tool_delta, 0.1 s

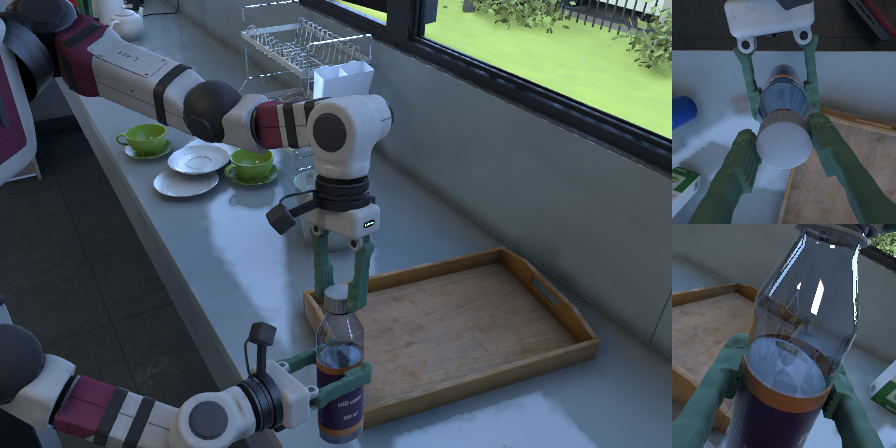R 16 595 559, 78 13 61, 63 -16 -76, 54. L 9 485 577, -1 98 -21, -71 14 69, 39. Camera 794, 0 55 83, 100 -1 0

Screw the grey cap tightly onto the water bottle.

R501500499501500500531 L500501498500500501491
